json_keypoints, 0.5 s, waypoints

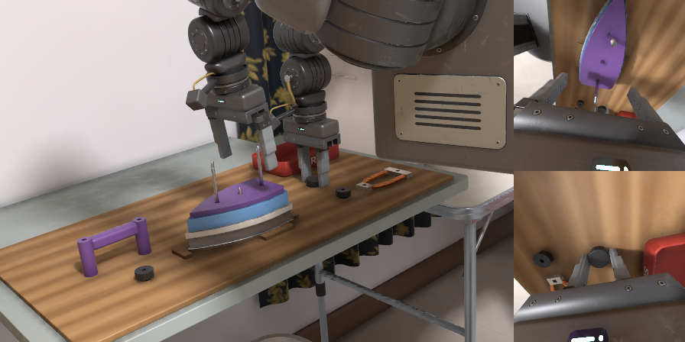R 490 -213 804, 0 0 -100, 98 -20 0, 37. L 476 -2 916, -3 -13 -99, 98 -19 0, 110. Base. Camera -222 796 1237, 62 -72 -31, -78 -62 -10
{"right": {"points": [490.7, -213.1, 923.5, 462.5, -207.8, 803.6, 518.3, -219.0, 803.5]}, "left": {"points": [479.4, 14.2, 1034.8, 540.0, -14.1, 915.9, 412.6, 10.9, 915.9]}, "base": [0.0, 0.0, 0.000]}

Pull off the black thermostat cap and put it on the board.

{"right": {"points": [490.7, -213.0, 921.8, 480.4, -211.1, 801.8, 500.5, -215.1, 801.8]}, "left": {"points": [479.2, 13.9, 942.2, 539.7, -14.4, 823.3, 412.3, 10.4, 823.4]}, "base": [-0.1, 0.0, 0.000]}
